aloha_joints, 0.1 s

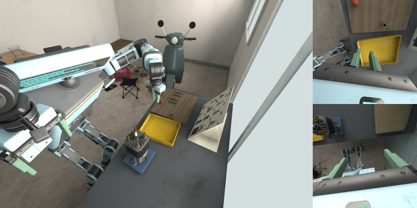R joints 28 131 47 115 -37 99 -130, 336 -272 1125, 0 0 -100, 0 -100 0, 110. L joints 151 56 -107 117 106 -89 124, 456 263 912, 0 -1 -100, 91 -41 0, 26. Torso joints 296. Base. Camera 677 -371 1484, -24 70 -67, 95 33 0
[2.637, 0.977, -1.859, 2.043, 1.856, -1.548, 2.168, 0.23, 0.489, 2.287, 0.817, 2.005, -0.641, 1.726, -2.277, 1.00, 0.296, 0.000, 0.000, 0.000]

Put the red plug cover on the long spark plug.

[2.648, 1.109, -1.931, 2.058, 1.788, -1.541, 2.195, 0.23, 0.490, 2.287, 0.817, 2.004, -0.640, 1.728, -2.277, 1.00, 0.295, 0.000, 0.000, 0.000]
